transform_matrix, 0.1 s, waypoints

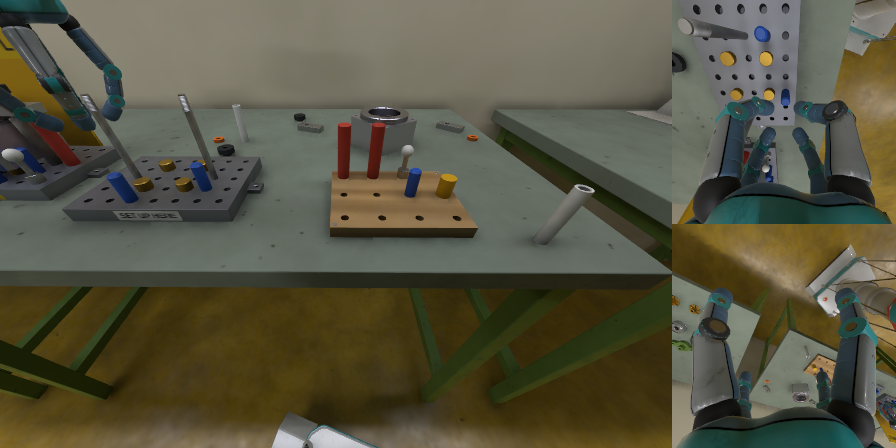R 312 -440 1196, 0 -1 -100, 0 100 -1, 126, tips 0 -73 123, 72 0 123, 0 72 123, -72 0 123. L 323 378 957, 1 0 -100, -47 -88 0, 33, tips 0 23 123, 23 0 123, 0 -23 123, -24 0 123. Base. Camera 156 26 1030, 71 23 -66, 31 -95 0
right matrix: -1.000 0.001 -0.004 0.312 0.001 1.000 -0.011 -0.440 0.004 -0.011 -1.000 1.196; gripper: 0.126; thumb: 0.000 -0.073 0.123; index: 0.072 0.000 0.123; middle: 0.000 0.072 0.123; ring: -0.072 0.000 0.123
left matrix: 0.883 -0.468 0.013 0.323 -0.468 -0.883 -0.002 0.378 0.012 -0.004 -1.000 0.957; gripper: 0.033; thumb: 0.000 0.023 0.123; index: 0.023 0.000 0.123; middle: 0.000 -0.023 0.123; ring: -0.024 0.000 0.123
base: 0.000 0.000 0.000

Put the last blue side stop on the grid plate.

right matrix: -1.000 0.002 -0.001 0.312 0.002 1.000 0.000 -0.441 0.001 0.000 -1.000 1.196
left matrix: 0.882 -0.472 0.003 0.344 -0.472 -0.882 -0.009 0.311 0.007 0.007 -1.000 0.967; thumb: 0.000 0.024 0.123; index: 0.024 0.000 0.123; ring: -0.023 0.000 0.123
base: 0.001 0.000 0.000
